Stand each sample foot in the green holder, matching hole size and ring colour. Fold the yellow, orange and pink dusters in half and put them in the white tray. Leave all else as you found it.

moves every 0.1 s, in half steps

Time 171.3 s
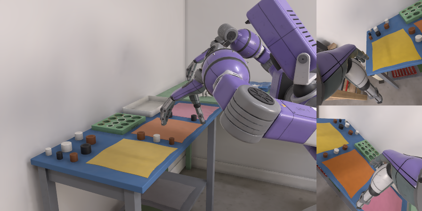C515 R547563578500600500401500515096t515488623i521606624m504606625r487607622e634550596 L517575472500600500599500485096t515512623i521394624m504394625r487393622e544546395

hold
E510509
E535531
E567559
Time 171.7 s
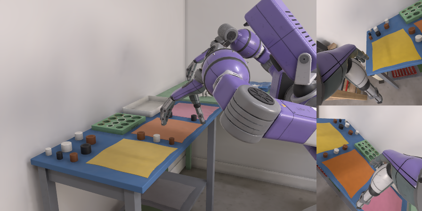C515 R547563578500600500401500515096t515488623i521606624m504606625r487607622e634550596 L517575472500600500599500485096t515512623i521394624m504394625r487393622e544546395

E590580
E594584
E578569
hold
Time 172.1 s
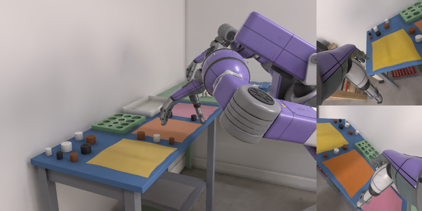C515 R547563578500600500401500515096t515488623i521606624m504606625r487607622e634550596 L517575472500600500599500485096t515512623i521394624m504394625r487393622e544546395

hold
hold
hold
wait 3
R500498500 L500498500
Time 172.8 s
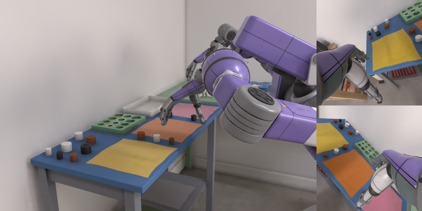C515 R547563578500600500401500515096t515488623i521606624m504606625r487607622e634550596 L517575472500600500599500485096t515512623i521394624m504394625r487393622e544546395

R502490500e504488499 L500490500e495506505
R502476500e508472497 L502476500e493506509
R500466500e509456494 L502466500e494500511
R500456500e509446493 L502456500e496490513
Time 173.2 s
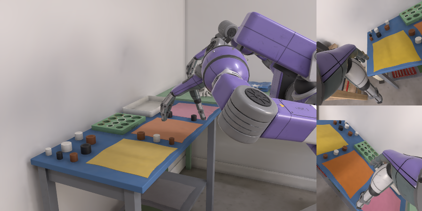C515 R547558578500600500401500515096t515488623i521606624m504606625r487607622e635544595 L517570472500600500599500485096t515512623i521394624m504394625r487393622e543547396

R502454500e509446494 L500454500500500502500e498484512
R502458500500500502500e509448494 L500458500e500480510
R500458500e509448494 L500460500e501476508
R500460500e505452495 L500462500e501476508
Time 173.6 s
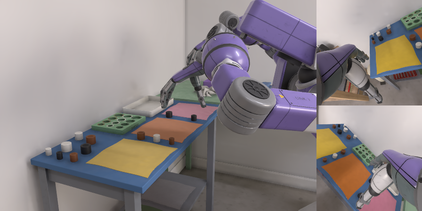C515 R548548577499600500401499515096t515488623i521606624m504606625r487607622e637532594 L517560472499600500599501485096t515512623i521394624m504394625r487393622e542542398

R500462500e505454495 L498462500e501474508
R500464500e505454495 L500464500e501474506
R500464500e504456497 L500464500e501474506
R500458500e503450495 L500458500e501472508
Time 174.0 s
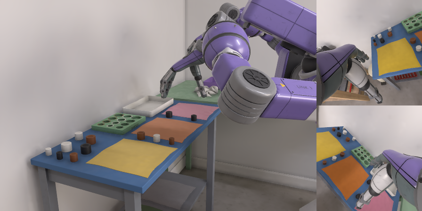C515 R548540577499600500401499515096t515488623i521606624m504606625r487607622e638522593 L517552472499600500599501485096t515512623i521394624m504394625r487393622e543537400

R498460500e505450495 L500460500e501472508
R500462500e503452495 L500462500e503472506
R500458500e503450495 L500458500e501470508
R500458500e503450495 L500458500e501470508
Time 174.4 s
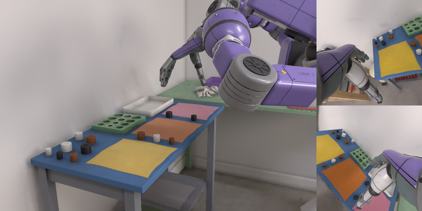C515 R548531577499600500401499515096t515488623i521606624m504606625r487607622e639511592 L517543472499600500599501485096t515512623i521394624m504394625r487393622e543530401

R500456500e503448495 L500458500e502472510
R500456500e505446495 L500458500e502472510
R498462500e505448495 L498462500e504474510
R498472500e504456497 L498472500e503482508
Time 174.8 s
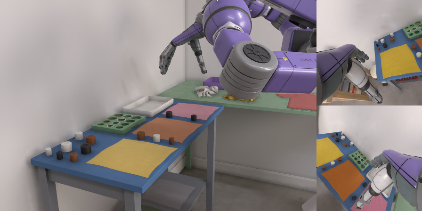C515 R547522577499600500401499515096t515488623i521606624m504606625r487607622e640500591 L517534472499600500599501485096t515512623i521394624m504394625r487393622e544524403

R498486500500500498500e502470500 L498486500500500498500e502496510
Le499508508
L500502500
hold
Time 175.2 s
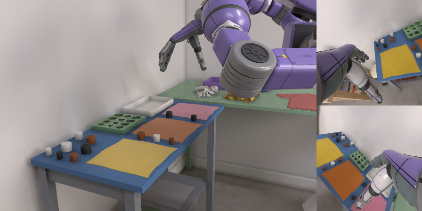C515 R547521577501600500401501515096t515488623i521606624m504606625r487607622e640496591 L517533472500600500599500485096t515512623i521394624m504394625r487393622e544525404

hold
hold
B501500499
B508498494
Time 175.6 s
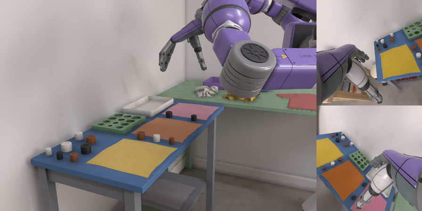C515 R547520578500600500401500515096t515488623i521606624m504606625r487607622e640496591 L517533472500600500599500485096t515512623i521394624m504394625r487393622e544525404

B519495485
B530491476
B541488468
B550485461
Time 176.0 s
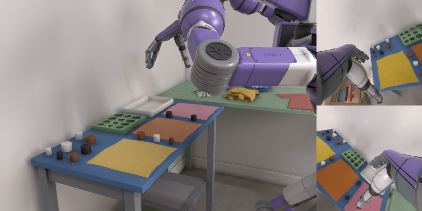C515 R543520591500600500403500523096t515488623i521606624m504606625r487607622e637496596 L504532489500600500597500477096t515512623i521394624m504394625r487393622e529525416

R497502503 L497500503 B555483456
B559482453
B562481451
B561481451
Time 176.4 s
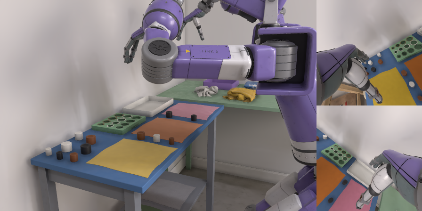C515 R537520618500600500407500537096t515488623i521606624m504606625r487607622e631496608 L484533521500600500593500463096t515512623i521394624m504394625r487393622e499525445

B558482453
B554484457
B547486463
B538489470
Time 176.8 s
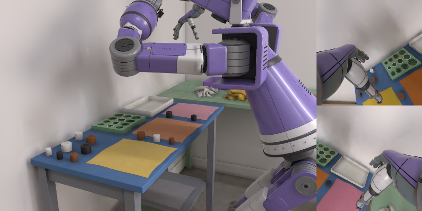C515 R535521640500600500412500548096t515488623i521606624m504606625r487607622e628496620 L470533551500600500588500452096t515512623i521394624m504394625r487393622e475525476

B528491477
B517495486
hold
hold
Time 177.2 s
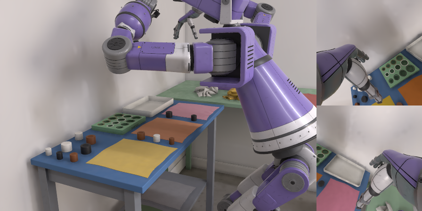C515 R535521647500600500414500551096t515488623i521606624m504606625r487607622e627496624 L468533560500600500586500449096t515512623i521394624m504394625r487393622e467525487

hold
hold
hold
hold
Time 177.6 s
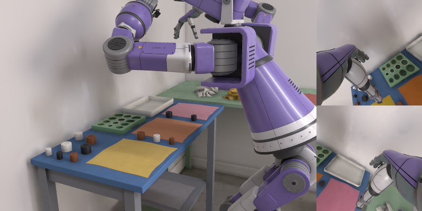C515 R535520646500600500414500551096t515488623i521606624m504606625r487607622e627496624 L468533560500600500586500449096t515512623i521394624m504394625r487393622e468525487

hold
hold
hold
hold
hold
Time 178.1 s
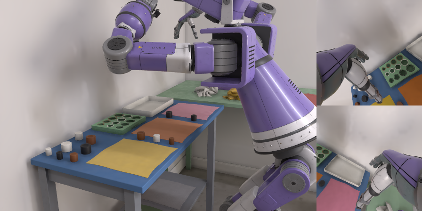C515 R535520646500600500414500551096t515488623i521606624m504606625r487607622e627496624 L468533560500600500586500449096t515512623i521394624m504394625r487393622e468525487

Ri501500500r500487501
Ri502500500m501500500r500460494
Ri502500500m502500500r502439468
Rm502500500r503449451
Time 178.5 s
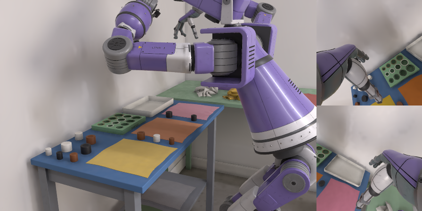C515 R535520646500600500414500551096t515488623i523605624m505606625r488552604e627496624 L468533559500600500586500449096t515512623i521394624m504394625r487393622e468525487

Rr503476453
hold
hold
Rr500500497
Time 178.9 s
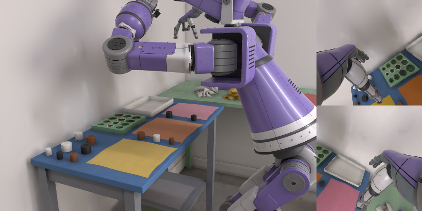C515 R535520646500600500414500551096t515488623i523606624m506606625r490540567e627496624 L468532559500600500586500449096t515512623i521394624m504394625r487393622e468525487

hold
Li501500500r500513502
Li502500500m501500500r500540494
Li502500500m502500500r502561468
Lr503551450
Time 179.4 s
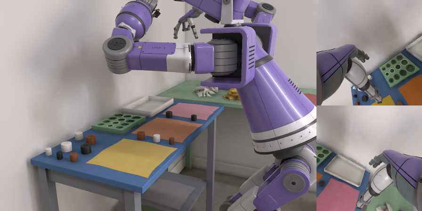C515 R535520646500600500414500551096t515488623i523606624m506606625r490540566e627496624 L468532559500600500586500449096t515512623i523395624m505394625r487436614e468525487

Lr503524453
Lr501505474
Lr500500491
Rt500501500i501497501m500499500 Lt500499500i501503501m500501500r500500497
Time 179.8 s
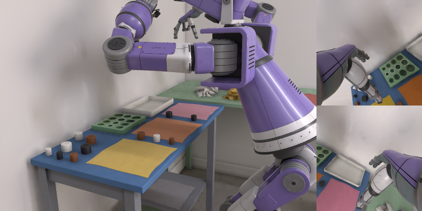C515 R535520646500600500414500551096t515488623i523606624m506606625r490540566e627496624 L468532559500600500586500449096t515512623i523394624m506394625r490460567e468525487

R500508496500496500500t500506501i501490501m500493500 L495506496t500494501i501510501m500507500e498496485
R499520491500492500500t500512501i500485501m500488500 L489516490500502500500t500489501i500515501m500512500e497496472
R501532486500486500500t500514501i500488500m500488500 L485524483500504500500t500485501i500512500m500512500e496496454
R500538481500484500500t500512500i500489500m500488500 L483528480500506500500t500487500i500511500m500512500e497506455
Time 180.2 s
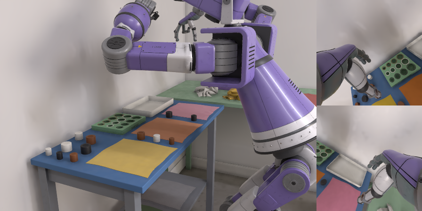C515 R535524645500600500411500546079t515499624i524591626m506595625r490540566e628500625 L466536558500600500585500448079t515501624i524409626m506405625r490460566e467524482

R499542479500482500500t500511500i500489500m500488500 L479532477500506500500t500488500i500504500m500512500e499514459
R501548478500480500500t500513500i500488500m500488500 L476538475500506500500t500494500i500505500m500510500
R502552476500476500500t500512500i500495500m500488500 L474542472500506500500t500495500i500504500m500505500
R501556474500474500500t500504500i500495500m500495500 L473544470500508500500t500496500i500502500
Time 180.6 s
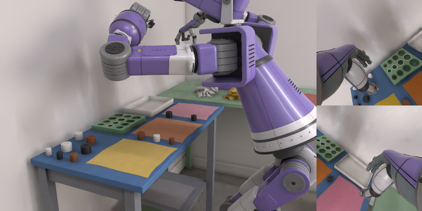C515 R536534640500600500405500532051t515514624i524579626m506581625r490540566e629511628 L461543552500600500583500444059t515491624i524416626m506417625r490460566e467528472

R499562471499472498500t500503500m500495500 L470548466500508500500t500501500
R500566469500470500500t500499500i500499500m500499500 L468550466500508500500t500497500i500502500m500502500
R501570467500470500500t500508499i500496499m500495499r500500499 L467554464500508500500t500489499i500506499m500506499r500500498
R501572467500470500500t500502500i500499500m500499500r499500500 L466556462500510500500t500499500i500500499m501500500r499500500
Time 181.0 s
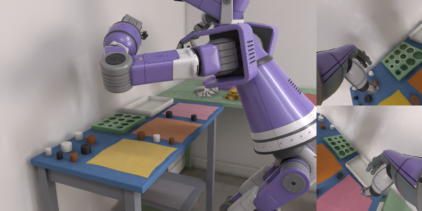C515 R536546634500600500401500514046t515515624i524577626m506577625r490540566e627531631 L455553546500600500580500440056t515488624i524417626m506418625r490460566e469535460

R501574467499468498500t500505500i500496500m500497500r500500499 L465558461500510500500i500499500m500499500r500500501
R500574465499466498500t500499500i500501500m500501500r500500501 L464558459502510499500r500500501
R500572465500468500500t500499500i500501500 L465556461500508500500m500499500
R502576464500468500500 L462560460500508500500
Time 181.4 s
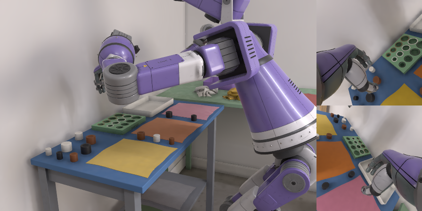C515 R536564626500600500401500487041t515519624i524575625m506575625r490540566e626548628 L447566536500600500575500433055t515488624i524418625m506418625r490460566e474540448

R503574466500468500500 L463558462500510500500
R501572467500468500500 L465556461500510500500
R503570466500470500500 L467554461500508500500e520502463
R506566464499476498500 L468554463500508500500
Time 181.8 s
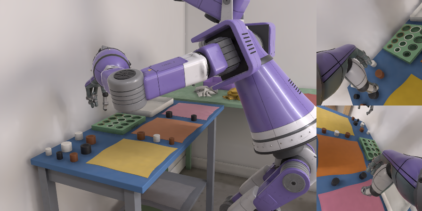C515 R536579618500600500407500464042t515518624i524575625m506576625r490540566e627557624 L439579528500600500570500428055t515488624i524418625m506418625r490460566e478542440

R508562463499484498500 L468552466500508500500
R510554462 L470548469500508500500
R513548464 L473544470500508500500
R513546464 L474542472501506502500
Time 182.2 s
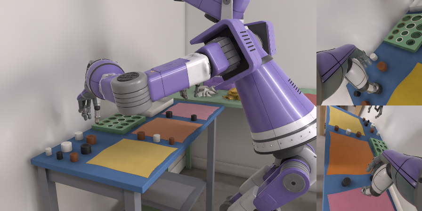C515 R539592610500600500409500457042t515518624i524575625m506576625r490540566e630564619 L433589521500600499565499424055t515488624i524418625m506418625r490460566e481544435

R513540467 L477538474501506502500
R510536470 L479534477500506500500
R509530476 L481528481
R509526480 L486524485500502500500
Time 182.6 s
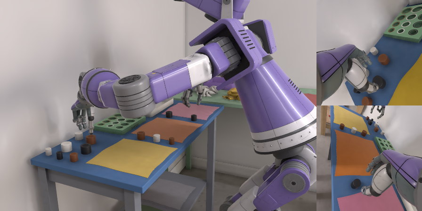C515 R541600604500600500409500458042t515518624i524575625m506576625r490540566e633568614 L428597516500600500562500422055t515488624i524418625m506418625r490460566e482545434

R506516487 L491516489500502500500
R503506493
hold
hold
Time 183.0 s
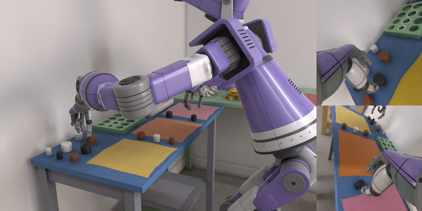C515 R542602602500600500409500458042t515518624i524575625m506576625r490540566e634569612 L427599514500600500561500421055t515488624i524418625m506418625r490460566e483546433

R500512500
R500526500
R500538500
R500542500
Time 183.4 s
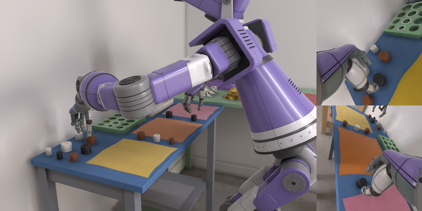C515 R542607602500600500409500458042t515518624i524575625m506576625r490540566e635570611 L427599514500600500561500421055t515488624i524418625m506418625r490460566e483546433

R501536502
R500528500
R500518500
hold
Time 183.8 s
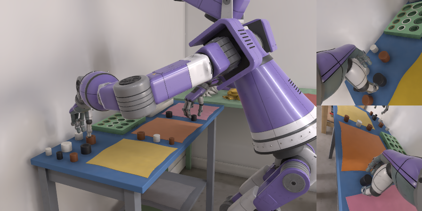C515 R542613602500600499409500458042t515518624i524575625m506576625r490540566e635572609 L427599515500600500561500421055t515488624i524418625m506418625r490460566e483546433

hold
hold
Rt500505500i500495500m500496500
hold
Ri500495500m500496500
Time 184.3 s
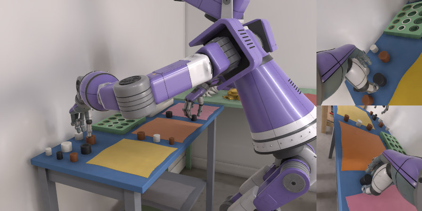C515 R542613602500600500409500458036t515522624i524572625m506573625r490540566e635572609 L427599515500600500561500421055t515488624i524418625m506418625r490460566e483546433

Rt500504500i500495500m500496500
Ri500495500m500496500
Rt500503500i500495500m500496500
Rt500504500i500495500m500496500
